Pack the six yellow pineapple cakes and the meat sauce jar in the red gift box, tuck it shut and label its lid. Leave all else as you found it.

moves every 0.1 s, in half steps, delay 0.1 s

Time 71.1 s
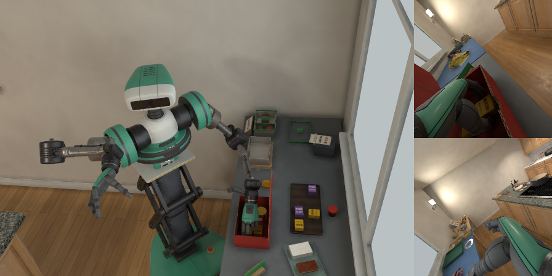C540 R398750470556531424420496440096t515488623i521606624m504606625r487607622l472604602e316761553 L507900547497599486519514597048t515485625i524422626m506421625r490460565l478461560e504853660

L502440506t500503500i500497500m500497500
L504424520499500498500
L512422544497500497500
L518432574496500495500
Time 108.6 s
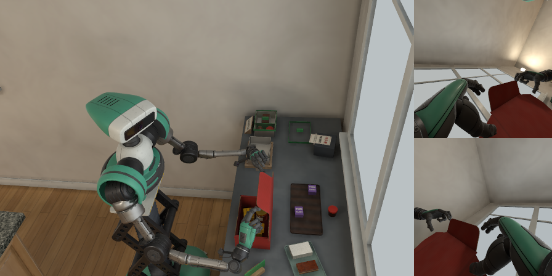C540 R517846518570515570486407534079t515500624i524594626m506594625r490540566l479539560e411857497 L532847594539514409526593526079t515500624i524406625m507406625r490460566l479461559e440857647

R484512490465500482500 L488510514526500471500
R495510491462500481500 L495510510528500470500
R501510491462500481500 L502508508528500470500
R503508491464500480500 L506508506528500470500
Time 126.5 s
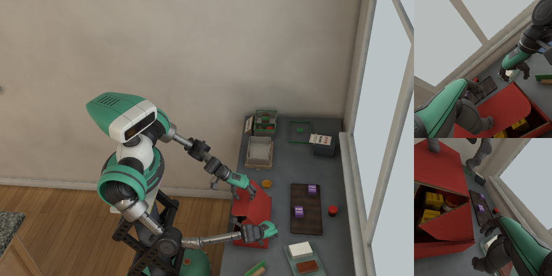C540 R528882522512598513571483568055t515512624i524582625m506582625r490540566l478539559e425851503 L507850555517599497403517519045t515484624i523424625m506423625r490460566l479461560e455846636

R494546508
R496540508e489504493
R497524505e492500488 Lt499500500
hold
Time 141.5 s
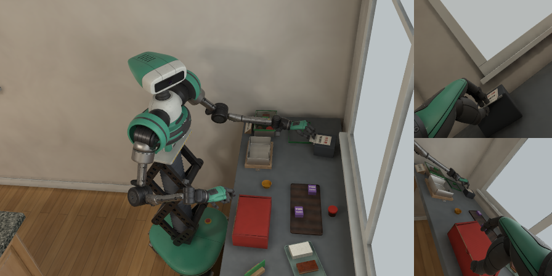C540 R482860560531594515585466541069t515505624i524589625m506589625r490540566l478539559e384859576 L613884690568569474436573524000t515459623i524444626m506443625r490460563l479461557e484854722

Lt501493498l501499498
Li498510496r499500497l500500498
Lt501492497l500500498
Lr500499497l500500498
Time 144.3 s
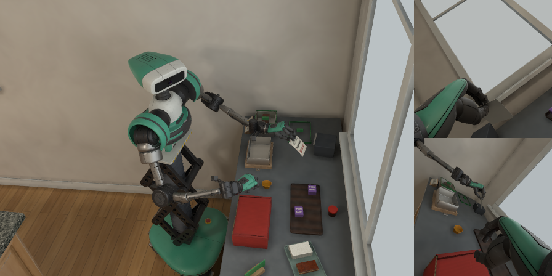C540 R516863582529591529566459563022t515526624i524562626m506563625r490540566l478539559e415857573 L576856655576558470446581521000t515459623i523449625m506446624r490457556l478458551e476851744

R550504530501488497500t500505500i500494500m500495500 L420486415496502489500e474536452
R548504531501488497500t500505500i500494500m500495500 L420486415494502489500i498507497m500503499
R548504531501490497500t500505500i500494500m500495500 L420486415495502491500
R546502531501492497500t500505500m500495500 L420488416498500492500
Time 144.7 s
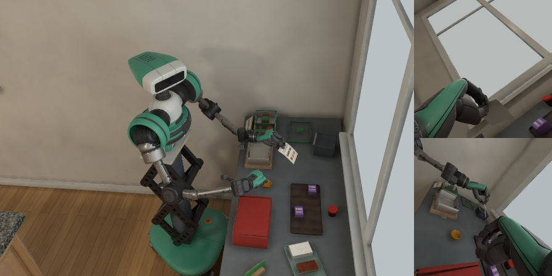C540 R527864589527590533558457570007t515533624i524554626m506556625r490540566l478539559e428854575 L558853636580551467453586519000t515459623i523449625m506446624r490457556l478458551e469860732

R540502527501496497500t500505500i499497499m500495500 L420488416498500492500
R533502523499498498500t500505500 L423492418498502492500
R524502515t500505500 L439506436498502494500
R518500511t500502499i500499500 L459518457
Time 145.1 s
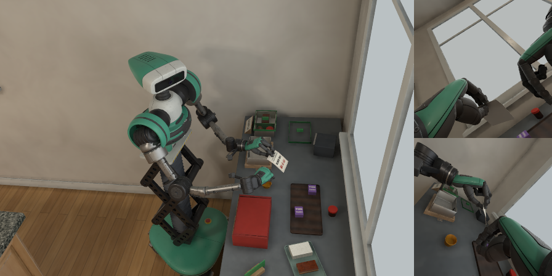C540 R535864594527590535555456571000t515539625i523551625m506551625r490540566l478539559e435851577 L542850619582546466458589518000t515459623i523449625m506446624r490457556l478458551e463865720

R511500507t501510496i499495498m500495497r500500499l501500499 L479518480
Rt502520492i498490496m499490495r500500497l501500497
Rt502523490i497489495m499489494
Rt501513495i498494497m499494497r500500497l501500497
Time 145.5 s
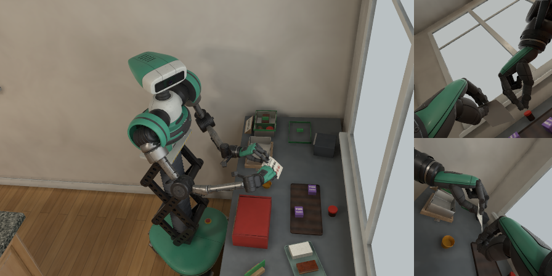C540 R537865595527590534555456571000t515543623i524549625m507549624r490540564l479540558e436851578 L538853616582545466458589518000t515459623i523449625m506446624r490457556l478458551e462865718

Rt500503499i499498500m498499500r500500497l501500498
Rt500500499i500499500m498501500r500500497l500500498 B500499500
Rr500500497l500500498 B500494502
Rr500501499l500501499 B499487504
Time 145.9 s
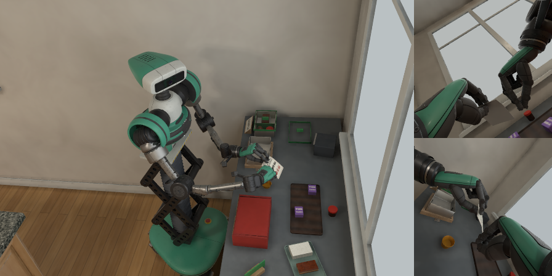C540 R537865595527590534555456571000t516542624i524551626m506549625r490540561l479540555e435851578 L538853616582545466458589518000t515459623i523449625m506446624r490457556l478458551e462865718

Ri500501500r499502500 B499479507
Rm500499500 B498471509
Lt500492498 B498464511
Rl500500501 B498458513
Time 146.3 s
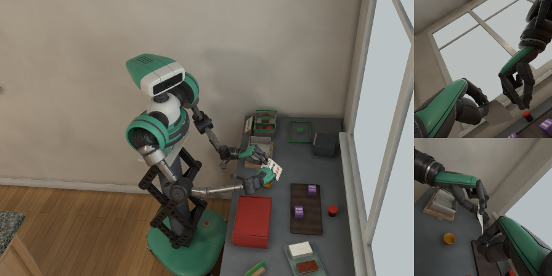C540 R535865590526590535554457572000t515540623i523548625m506549624r490541560l479541554e433851568 L535853610583546467458589517000t515459623i523449625m506446624r490457556l478458551e456865709

B498453515
Rt500503499 B498449516
B497445517
B498443518
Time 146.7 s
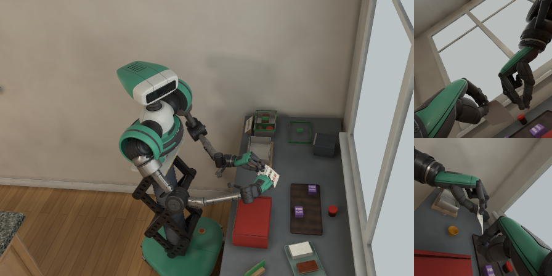C540 R530865577525590536551456574000t515540623i523548625m506549624r490541560l478541555e429851550 L530853597584546471457589515000t514459624i523449625m506446624r490457556l478458551e446865692

B497441518
B498441518
B497441518
B498443518
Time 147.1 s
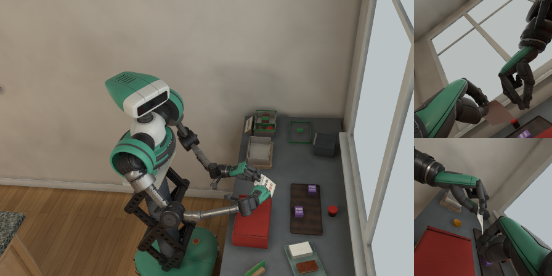C540 R525865563523590537547456577000t515540623i523548625m506549624r490541560l478541555e426851534 L524853583585546475456589513000t514459624i523449625m506446624r490457556l478458551e437865677

B497445517
B498449516
B498454515
B498460513
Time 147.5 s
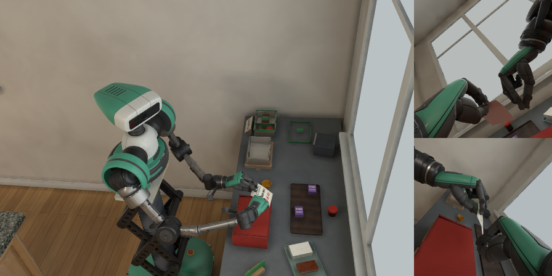C540 R520865546521590538543456579000t515540623i523548625m506549624r490541560l478541555e423851511 L518853566587545479456589511000t514459624i523449625m506446624r490457556l478458551e426865653

B498466510
Ri501502500 B498473508
B499480506
B499488504
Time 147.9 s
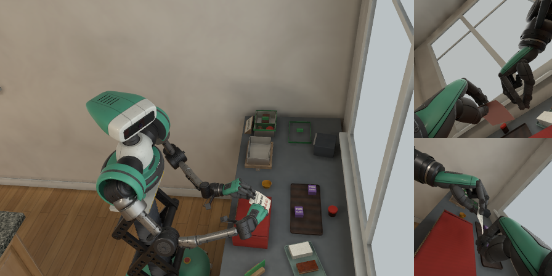C540 R518865537520590539541456580000t515540623i524548625m506549624r490541560l478541555e422851500 L516853557587546482456589510000t514459624i523449625m506446624r490457556l478458551e421865643

L501500504
hold
hold
R501498502
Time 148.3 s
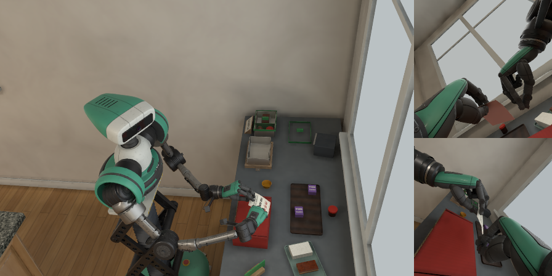C540 R518865536520590539541456580000t515540623i524548625m506549624r490541560l478541555e422851499 L515853556587546482455589509000t514459624i523449625m506446624r490457556l478458551e421865642

hold
hold
hold
hold
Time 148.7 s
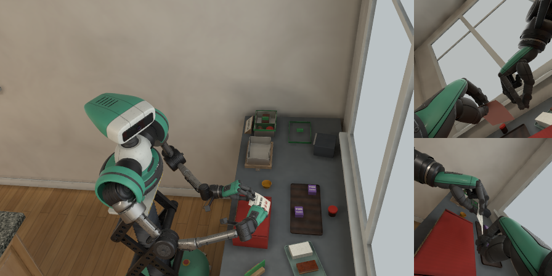C540 R518864536520590539541456580000t515540623i524548625m506549624r490541560l478541555e422851499 L515853556587546482455589509000t514459624i523449625m506446624r490457556l478458551e421865642

hold
L503518501500498500500
L505536503
L503546503500496500500
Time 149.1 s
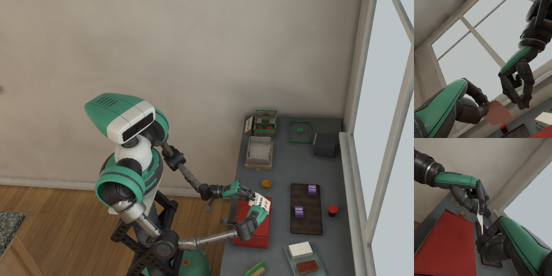C540 R518864536520590539541456580000t515540623i524548625m506549624r490541560l478541555e422851499 L515854556587545482455589509000t514459624i523449625m506446624r490457556l478458551e421865642

L497544505
L485540505499498503500
L473536507500498506500t502491497i499508497m500504499
L466534507501498508500
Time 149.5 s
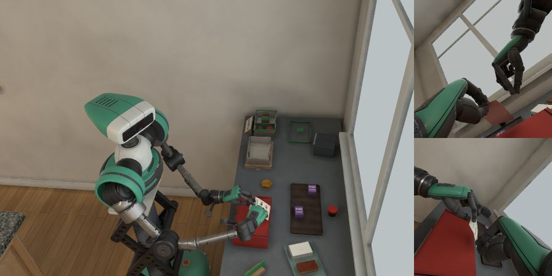C540 R518865536520590539541456580000t515540623i524548625m506549624r490541560l478541555e422851499 L514864557587546484454589508000t514459624i523449625m506446624r490457556l478458551e418866642

L468536506503500510500
L474538504503500510500
R501502504 L478540503501500510500
R505510522 L482540502501500508500
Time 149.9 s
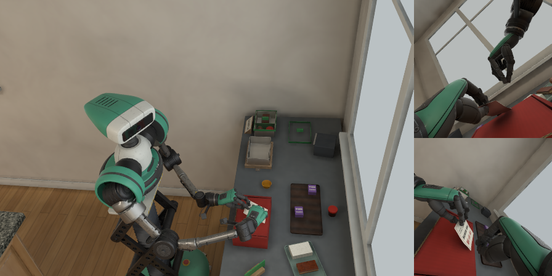C540 R518864536520590539541456580000t515540623i524548625m506549624r490541560l478541555e422851499 L509871558585551485450586509000t515459624i524450625m506446625r490457556l478458551e414867643

R507520542 L484536503501500508500t501493498i498505498
R510526558e506500513 Lt500498499i499502499m500501499
R512530563e507498508 Lt500501500i500499500m500499500
R513532565e510494505 L500496500t500501500m500498500
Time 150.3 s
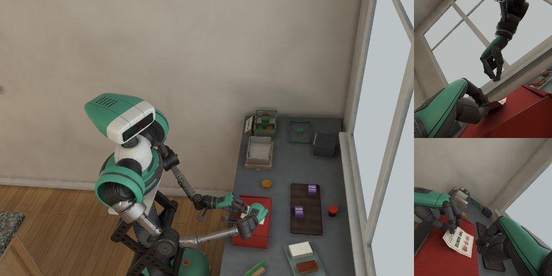C540 R520869544520590539540456580000t515540623i524548625m506549624r490541560l478541555e423851502 L506878559582556485445583509000t514460624i524450625m506446625r490457556l478458551e412867644

R511536561e511496509 L500496500t500502500i500498500m500497500
R509536541e508496504 L500494500t500503500i500497500m500497500
R505538522e504498499 L500496500t500506500i501492500m500495500r500501501l500501501
R502538508e499500498 Lt501507500i500492500r500500503l501503503
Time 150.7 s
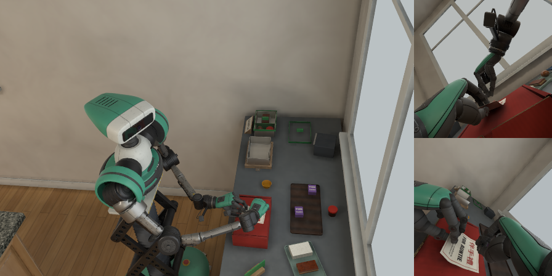C540 R522876555519590539540456580000t515540623i524548625m506549624r490541560l478541555e425850503 L506877559582556485445583509003t514463624i524447625m506442625r490457556l478458551e412867644

R501536502 L499496498t501507500r500501504l500501504
R498534501 Lt501505501i500497501r501503504l500501503
R498530501 Lt500504501i500498501r500503504l501500505
R497524499t501506498i500500499m500497499r500500501 Lr500502504
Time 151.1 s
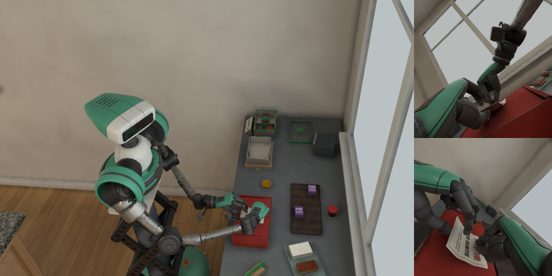C540 R523882556520590540540456580000t515541623i524548625m506549625r490541560l478541555e425851503 L506876559582556485445583509015t515470624i524440625m506439625r490459560l478460554e412867644

Rt502514494i498495497m499492496r501500500 Lt501500500r500500502l501500504
Rt503522489i497490495m499487493r500501498l500500498 Lr500500502l500500502
Rt503521489i497491495m499488493 Lt501498500
Rt503520490r500501497l500501498 Lr500499502
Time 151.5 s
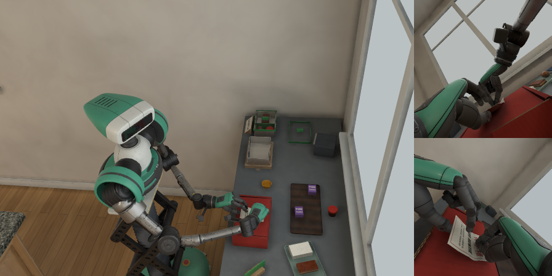C540 R522883556520589540540455580000t515545621i525546624m505548624r490542559l478541554e424851504 L506876559582555485445583509017t515472625i524439625m506439625r490461564l479461559e412867644

Rr500501497l500501498 Lt500498500
Rt503519491i496491496 Lt500498500
L504500501
Rt502519491
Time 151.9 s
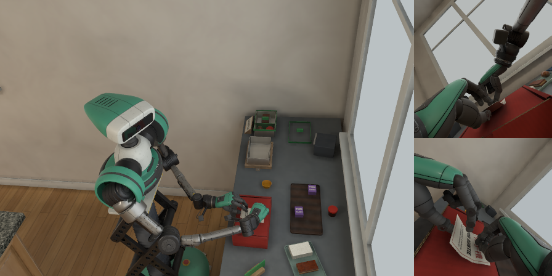C540 R523883556521589540540455580000t516547621i525548624m506547623r490543557l478542552e424851504 L506876559582556485445583509015t516469625i524439625m506439625r490460566l479461559e412867644

Rt502519491 Lt499499499
L502502499
Rt502520491i494490495
Rt502516492i495492496m499492496r500501498l500501499
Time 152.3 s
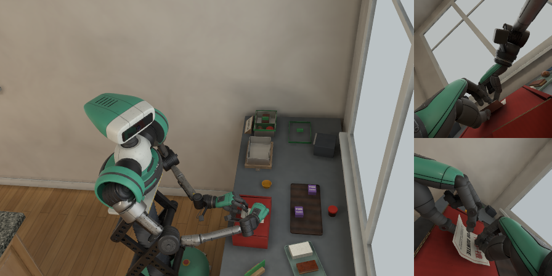C540 R523883556521589540540455580000t516548621i526547624m506548623r490543556l478542551e424851504 L506877559582556485445583509014t515468624i524439625m506439625r490460566l479461559e412867644

Rt501507496i496496498m499495498l500501498 L500500500
Rt500499500i498500500m500499501r500501498 L498500501
Rt500495502i499501501m501502502r499500500l501500500 L496500501t499501501
Rt501500500i499497499m500500501r500499503l501499502 L494500502
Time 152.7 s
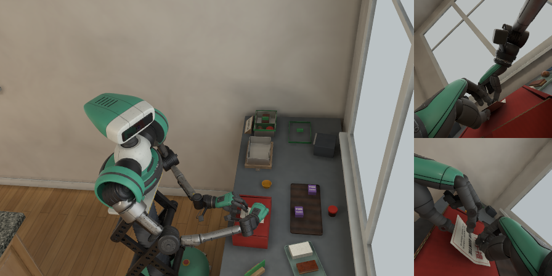C540 R522883556521589540540455580000t515547621i525550625m505548623r490544554l478543550e424851504 L506876559582556485445583509014t515468624i524439625m506439625r490460566l479461559e412867644

Rt501510495i497491496m500495498r500498504l501498503 L492498502
Rt502519490i495486494m499490495r500499502 L492498502
Rl501500500 L490498503
Rt502519491i495488494m498490495r500501498l500501499 L490500501t499499499
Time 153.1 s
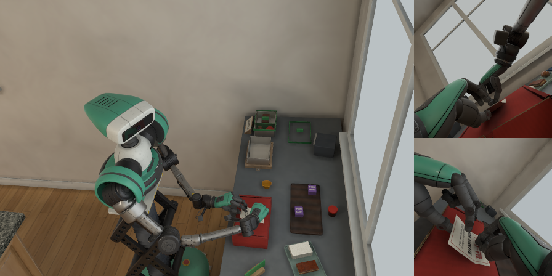C540 R523883556521589540540455580000t518547621i526550625m508547623r490542558l478541552e424851504 L505876559582555485445583509015t515469625i524439625m506439625r490460566l479461559e411867645

Ri494487494 L488500502
L488498502
L488498502
L490498501t500499500
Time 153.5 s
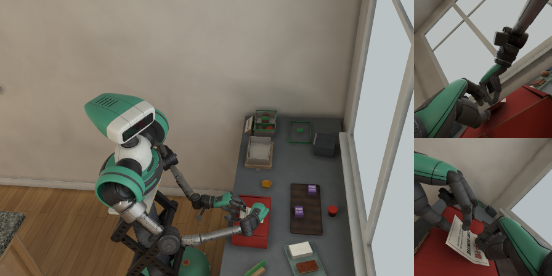C540 R523883556521589540540455580000t518548621i526550625m507547622r490543556l478542551e424851504 L503876559582555485445583509014t515469624i524439625m506439625r490460566l479461559e410867645

L494500502
L494500502
L488500502
L480500502
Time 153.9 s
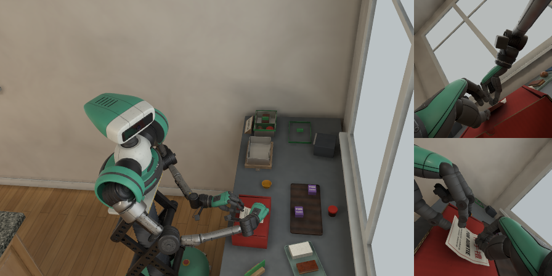C540 R523883556521589540540455580000t517548621i526550625m507547622r490543556l478542551e424851504 L501876560582556485445583509014t515468624i524439625m506439625r490460566l479461559e408867646

L480500504
hold
hold
hold
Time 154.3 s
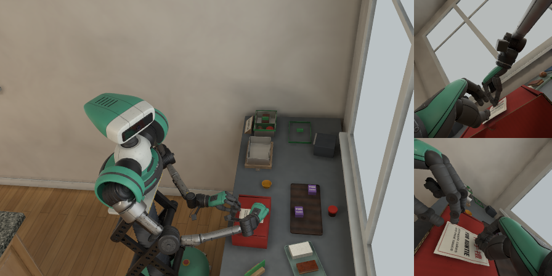C540 R523883556521589540540455580000t517548621i526550625m507547622r490543556l478542551e424851504 L497876561582556485445583509013t515468624i524439625m506439625r490460566l479461559e407867647

R499490498 L500486519502500506500t500503500i500497500m500497500e499494521
R496472499 L495474544504500511500t500508500i500491500m500491500
R477470499 L493462563504500518500t500513500i500486500m500486500
R456488500t501519490 L491460568504500518500t500515500i500485500m500485500
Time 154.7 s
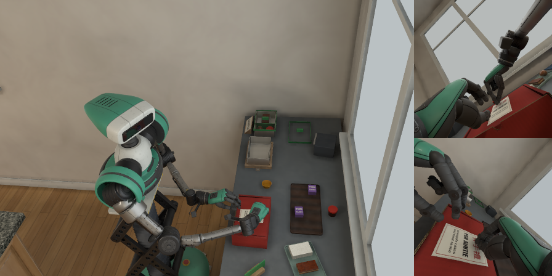C540 R522880556520590539540456580000t517548622i526550625m507546623r490543556l478542551e423851502 L497873566579560486441580511024t515473624i524433625m506433625r490460566l479461559e405865654

R461516498 L489456571504500518500
R483530499 L489458569504500518500
R499532498 L493458570504500520500e501472563
L495460569504500518500e508468563
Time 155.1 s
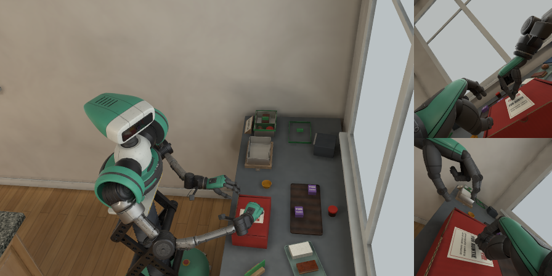C540 R516883555520590539540456580000t517548621i526550625m507546623r490543556l478542551e419854501 L494865580570570487431571513049t514485624i524421625m506421625r490460566l479461559e403860666

R502490499t500512495i495491496m498495498r500501498l500501498 L494464561503500516500e509468554
R501472504t498503498i497495498m498499500 L495470548502498514500e505472542
R505470523t498495501i499499500m499503502r499501498 L496482527e505484523
R507488542t498495501r500499501l501499501 Le501494508
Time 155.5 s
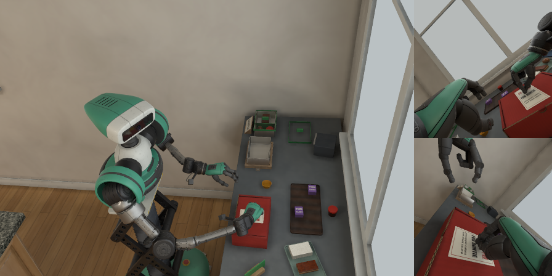C540 R516880556520590539540456580000t516547621i525551626m505547623r490544554l478543550e419853501 L493858592562577489424563514050t514486624i524421625m506421625r490460566l479461559e405855675

R505516536t499496501i499499500r500498503l501498503
R501530516m500502501r500498504l501498504 L501498502500500500500
R500532500t499497500r500499504
Rt499496500l501500502
